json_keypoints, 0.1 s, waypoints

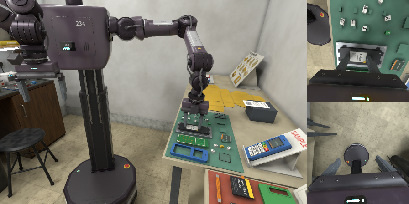R 370 -61 1058, 0 0 -100, 0 -100 0, 110. L 340 508 884, 0 0 -100, 44 90 0, 54. Base. Camera 947 221 1276, -90 15 -40, 16 99 2
{"right": {"points": [370.5, -60.6, 1177.5, 370.3, 4.1, 1057.4, 370.3, -125.9, 1057.7]}, "left": {"points": [340.4, 508.6, 1003.6, 356.5, 541.5, 883.5, 324.3, 475.0, 883.7]}, "base": [0.0, 0.0, 0.000]}

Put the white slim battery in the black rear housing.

{"right": {"points": [370.5, -60.2, 1177.5, 370.5, 4.6, 1057.5, 370.5, -125.4, 1057.6]}, "left": {"points": [344.6, 506.1, 1012.5, 364.7, 537.7, 892.6, 325.2, 475.3, 892.3]}}
